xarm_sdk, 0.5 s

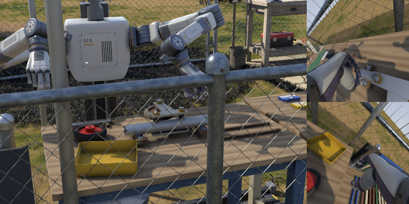R 604 -209 222, 0 0 -100, 100 -1 0, 48, tips 15 15 124, 24 78 125, 6 79 125, -10 40 66, -21 39 60. L 571 330 136, 0 0 -100, -64 -77 0, 4, tips 18 -33 106, 18 -60 108, 6 -45 63, -10 -42 56, -22 -42 51. Base. Camera 2090 -86 651, -94 16 -31, 17 98 -2
right.set_servo_cartesian([603.9, -209.0, 221.7, -180.0, -0.1, 89.6])
right.set_gripper_position(428)
right.move_thumb(15.1, 15.1, 124.1)
right.move_index(23.6, 78.2, 125.3)
right.move_middle(6.0, 78.8, 125.1)
right.move_ring(-10.1, 40.0, 66.4)
right.move_little(-21.3, 39.0, 59.6)
left.set_servo_cartesian([570.5, 330.2, 136.3, 179.9, -0.1, -39.6])
left.set_gripper_position(35)
left.move_thumb(17.6, -33.3, 105.8)
left.move_index(18.1, -59.6, 107.9)
left.move_middle(6.2, -45.0, 63.1)
left.move_ring(-9.7, -42.2, 56.1)
left.move_little(-21.9, -41.5, 50.7)
base.move(0.0, 0.0, 0.0)

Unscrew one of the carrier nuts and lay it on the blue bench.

right.set_servo_cartesian([604.1, -208.5, 221.4, -180.0, 0.0, 89.6])
right.set_gripper_position(430)
right.move_thumb(15.3, 14.8, 124.2)
right.move_index(23.6, 78.4, 125.3)
right.move_middle(5.9, 78.8, 125.1)
right.move_ring(-10.1, 40.1, 66.6)
right.move_little(-20.6, 39.1, 59.7)
left.set_servo_cartesian([568.9, 435.1, 61.8, 180.3, 0.1, -79.9])
left.set_gripper_position(0)
left.move_thumb(18.7, -42.1, 101.6)
left.move_index(19.7, -50.3, 103.2)
left.move_middle(6.2, -44.7, 62.9)
left.move_ring(-9.8, -42.1, 56.4)
left.move_little(-21.6, -41.6, 50.6)
base.move(0.0, 0.2, 0.0)
